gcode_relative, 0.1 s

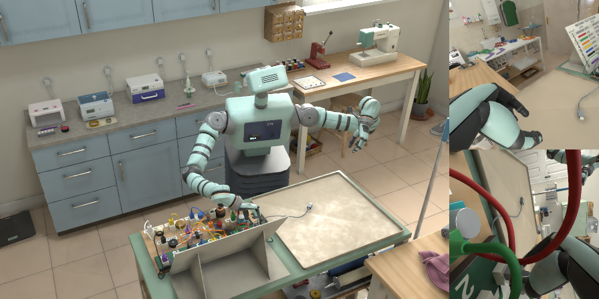R 647 -140 68, 50 27 -82, -27 95 15, 8, tips 11 26 104, 13 56 106, 5 38 52. L 430 333 243, 0 -51 -86, -100 0 0, 16, tips 13 -19 105, 12 -59 105, 5 -36 62. Base. Camera 1960 -445 1320, -83 11 -55, 15 99 -2

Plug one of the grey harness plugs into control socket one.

T1 G91 G1 X0.0 Y0.0 Z0.0 A0.0 B0.0 C0.0 S12.8
T1 M100 (thumb) 0.0 -2.4 0.0
T1 M100 (index) 0.0 2.1 0.0
T1 M100 (middle) 0.0 0.0 1.0
T2 G91 G1 X0.0 Y0.0 Z0.0 A0.0 B0.0 C0.0 S16.0
